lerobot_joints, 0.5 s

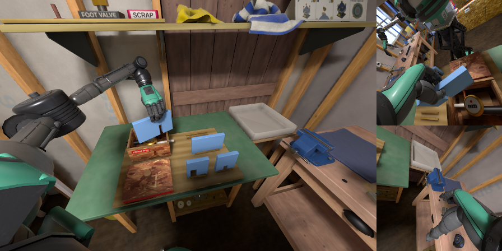R joints 100 104 -89 123 -99 64 -159, 397 -417 274, 0 0 -100, 100 0 0, 96, tips 15 -12 123, 21 106 124, 4 106 125, -13 107 122, -28 104 102. L joints 83 53 -72 60 116 -115 -111, 466 354 251, -1 -2 -100, 60 80 -2, 14, tips 16 -32 124, 21 -62 125, 4 -61 125, -12 -60 122, -27 -60 109. Torso joints 369. Base. Camera 92 31 570, 73 29 -62, 36 -93 -1
{"right_j1.pos": 99.7, "right_j2.pos": 103.5, "right_j3.pos": -88.9, "right_j4.pos": 122.8, "right_j5.pos": -99.5, "right_j6.pos": 64.0, "right_j7.pos": -158.5, "right_grip.pos": 100, "right_thumb_x.pos": 15.0, "right_thumb_y.pos": -12.0, "right_thumb_z.pos": 123.1, "right_index_x.pos": 21.1, "right_index_y.pos": 105.6, "right_index_z.pos": 124.2, "right_middle_x.pos": 3.9, "right_middle_y.pos": 106.3, "right_middle_z.pos": 125.3, "right_ring_x.pos": -12.5, "right_ring_y.pos": 106.7, "right_ring_z.pos": 121.6, "right_little_x.pos": -28.1, "right_little_y.pos": 104.4, "right_little_z.pos": 102.2, "left_j1.pos": 83.4, "left_j2.pos": 52.7, "left_j3.pos": -71.9, "left_j4.pos": 60.2, "left_j5.pos": 115.6, "left_j6.pos": -114.8, "left_j7.pos": -110.5, "left_grip.pos": 15, "left_thumb_x.pos": 15.7, "left_thumb_y.pos": -32.4, "left_thumb_z.pos": 123.7, "left_index_x.pos": 21.4, "left_index_y.pos": -61.9, "left_index_z.pos": 125.1, "left_middle_x.pos": 3.7, "left_middle_y.pos": -61.2, "left_middle_z.pos": 125.3, "left_ring_x.pos": -12.3, "left_ring_y.pos": -59.9, "left_ring_z.pos": 122.0, "left_little_x.pos": -27.1, "left_little_y.pos": -59.7, "left_little_z.pos": 109.0, "t1.pos": 369.4, "forward.pos": 0.0, "left.pos": 0.0, "turn_left.pos": 0.0}

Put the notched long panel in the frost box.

{"right_j1.pos": 99.6, "right_j2.pos": 103.5, "right_j3.pos": -89.0, "right_j4.pos": 122.8, "right_j5.pos": -99.6, "right_j6.pos": 63.9, "right_j7.pos": -158.4, "right_grip.pos": 100, "right_thumb_x.pos": 14.9, "right_thumb_y.pos": -12.0, "right_thumb_z.pos": 123.1, "right_index_x.pos": 21.1, "right_index_y.pos": 105.6, "right_index_z.pos": 124.3, "right_middle_x.pos": 3.9, "right_middle_y.pos": 106.3, "right_middle_z.pos": 125.3, "right_ring_x.pos": -12.6, "right_ring_y.pos": 106.7, "right_ring_z.pos": 121.6, "right_little_x.pos": -28.2, "right_little_y.pos": 104.3, "right_little_z.pos": 102.2, "left_j1.pos": 100.9, "left_j2.pos": 56.6, "left_j3.pos": -103.3, "left_j4.pos": 65.8, "left_j5.pos": 124.6, "left_j6.pos": -115.0, "left_j7.pos": -132.1, "left_grip.pos": 0, "left_thumb_x.pos": 12.7, "left_thumb_y.pos": -47.4, "left_thumb_z.pos": 118.7, "left_index_x.pos": 21.0, "left_index_y.pos": -53.3, "left_index_z.pos": 122.4, "left_middle_x.pos": 3.9, "left_middle_y.pos": -57.3, "left_middle_z.pos": 124.0, "left_ring_x.pos": -12.6, "left_ring_y.pos": -57.5, "left_ring_z.pos": 121.0, "left_little_x.pos": -27.0, "left_little_y.pos": -59.6, "left_little_z.pos": 108.9, "t1.pos": 370.3, "forward.pos": 0.0, "left.pos": 0.1, "turn_left.pos": 0.0}
